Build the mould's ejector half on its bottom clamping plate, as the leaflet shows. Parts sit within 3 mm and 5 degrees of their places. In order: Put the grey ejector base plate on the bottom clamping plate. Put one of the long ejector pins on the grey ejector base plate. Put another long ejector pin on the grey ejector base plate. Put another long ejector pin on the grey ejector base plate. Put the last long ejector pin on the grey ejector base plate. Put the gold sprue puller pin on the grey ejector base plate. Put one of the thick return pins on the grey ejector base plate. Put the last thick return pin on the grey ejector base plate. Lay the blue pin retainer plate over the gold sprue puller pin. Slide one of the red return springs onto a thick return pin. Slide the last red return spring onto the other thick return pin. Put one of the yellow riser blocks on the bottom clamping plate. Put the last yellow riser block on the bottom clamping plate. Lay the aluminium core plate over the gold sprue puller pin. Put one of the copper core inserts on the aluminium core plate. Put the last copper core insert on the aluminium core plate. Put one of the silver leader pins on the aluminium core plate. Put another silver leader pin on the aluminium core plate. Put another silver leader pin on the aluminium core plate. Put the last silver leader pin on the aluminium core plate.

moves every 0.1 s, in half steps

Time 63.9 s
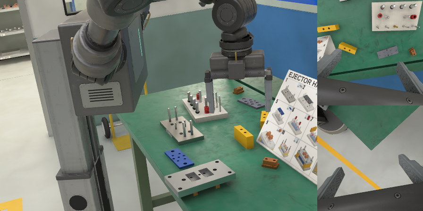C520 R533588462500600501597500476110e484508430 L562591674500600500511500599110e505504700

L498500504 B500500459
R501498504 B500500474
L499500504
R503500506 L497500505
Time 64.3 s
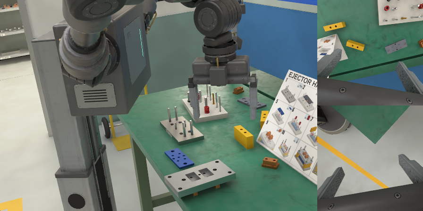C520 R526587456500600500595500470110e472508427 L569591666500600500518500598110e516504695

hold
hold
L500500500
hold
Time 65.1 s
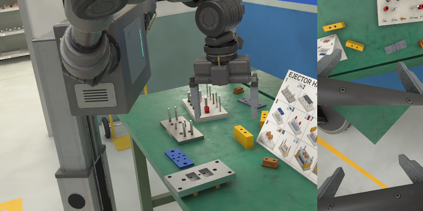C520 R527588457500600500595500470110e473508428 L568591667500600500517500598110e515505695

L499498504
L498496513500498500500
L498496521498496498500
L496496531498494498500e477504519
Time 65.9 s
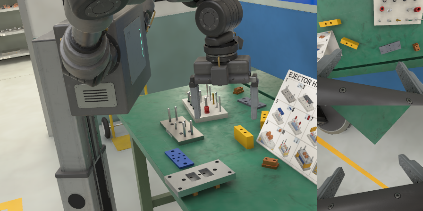C520 R527588457500600500595500470110e473508428 L566589680503600495510504599110e507506701

L482500566491490496500e454518535
L476508570489488496500e450524538
L473512572487488496500e449532540
L469522571487490496500e449538540
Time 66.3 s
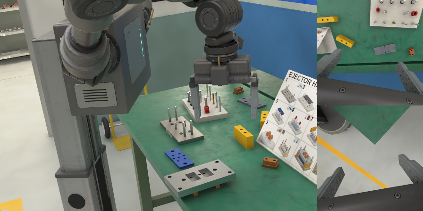C520 R527588457500600500595500470110e473508428 L562591693506599488503512599110e497511709

L468528567485490497500e451546540
L467538561483492497500e452552539
L466548555479494498500e456558537
L466558547479496498500e462566536
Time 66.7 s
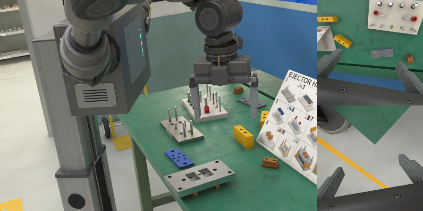C520 R527588457500600500595500470110e473508428 L556597704509597477498523597110e488521717

L468564537477498498500e467570533
L474570525477500498500e477578531
L478578514477504496500e487584527
L486580501477508496500e498582521
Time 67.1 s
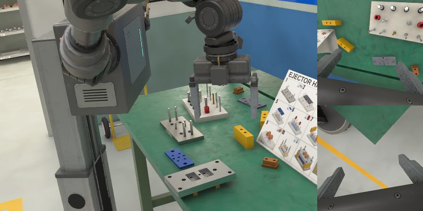C520 R527587457500600500595500470110e473508428 L550613710511591460500540592110e483536723

L493582487477512496500e509580515
L500580478479514498500e518578511
L507576470481516497500e528576507
L514570465483518495500e536568499
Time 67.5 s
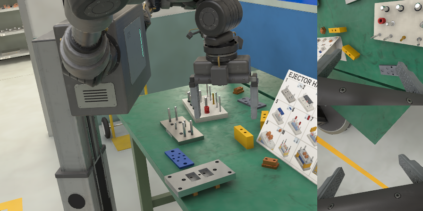C520 R527588457500600500595500470110e473508428 L550628705508584446510553584110e486552725

L519564460485522495500e548560495
L524556457487524494500
L529548458491526494500
L533540461495526493500e560532485
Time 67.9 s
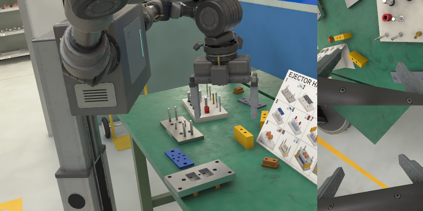C520 R527588457500600500595500470110e473508428 L555639697502579438525559576110e496562723

L538534466500528490500e564518482
L546528473506532487500e569506475
L549526481512534486500e572502472
L550522495518534486500e572494470
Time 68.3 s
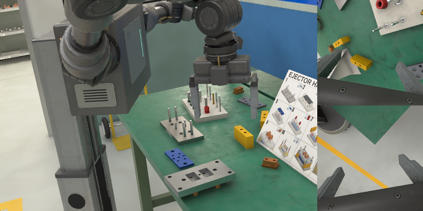C520 R527587457500600500595500470110e473508428 L564645692496581442546553571110e509565719

L554516506524536485500e571484464
L558510518530536484500e569476465
L558502528534536484500e560470464
L558494536535536483500e553466466
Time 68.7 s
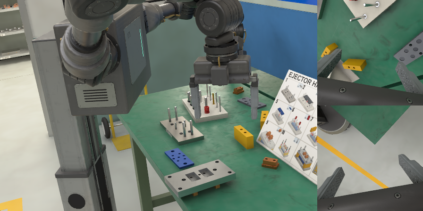C520 R527588457500600500595500470110e473508428 L575646696493592461567534566110e522561712

L556484540535534483500e543464471
L553476543534530485500e538464473
L549470544532528488500e534464473
L543470543531524490500e528462474
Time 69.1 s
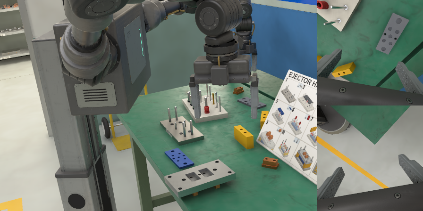C520 R527588457500600500595500470110e473508428 L585642704496598483582513555110e530554706

L538468540527520491500
L531468535523516494500
L524472528517512495500
L516482521513508495500
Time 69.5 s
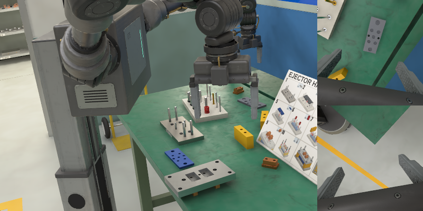C520 R527588457500600500595500470110e473508428 L591636711499600497588502547110e534549702

L510488512507506497500
hold
hold
L500500500
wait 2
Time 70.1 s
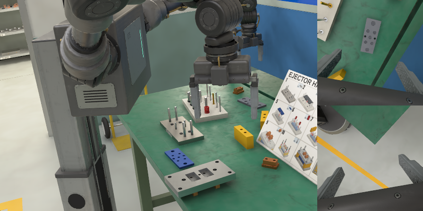C520 R527588457500600500595500470110e473508428 L592635712500600500589500546110e534548701

L500500500500500500470
hold
hold
hold
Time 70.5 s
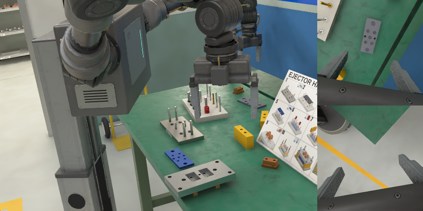C520 R527588457500600500595500470110e473508428 L592635712500600500589500546080e534548701

hold
hold
L500512500
L500534500
L500562500
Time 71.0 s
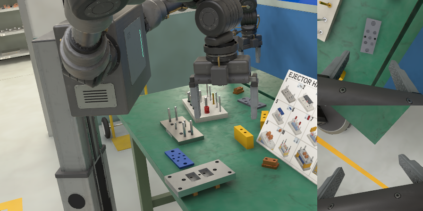C520 R527588457500600500595500470110e473508428 L592637712500600500589500546080e535549701

L500588500e510558498
L500604500e513568493
L498610500
L500608500
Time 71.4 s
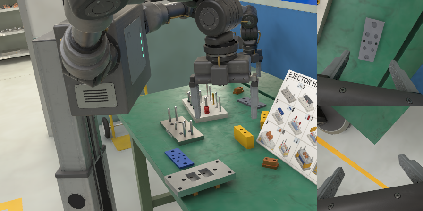C520 R527587457500600500595500470110e473508428 L592656712500600500589500546080e537561700

L500604500
L500592498
L500572500
L500548500
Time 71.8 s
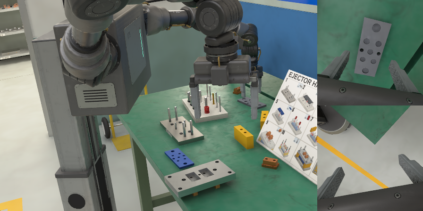C520 R527588457500600500595500470110e473508428 L592675712500600500589500546080e541573695

L500520500
hold
hold
hold
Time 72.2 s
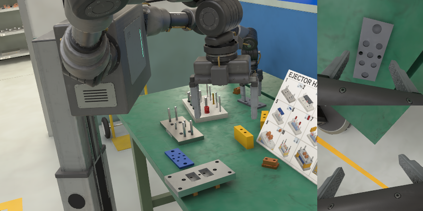C520 R527588457500600500595500470110e473508428 L592677712500600500589500546080e541575694

L500516500
L500532502
L500540500
L500532500
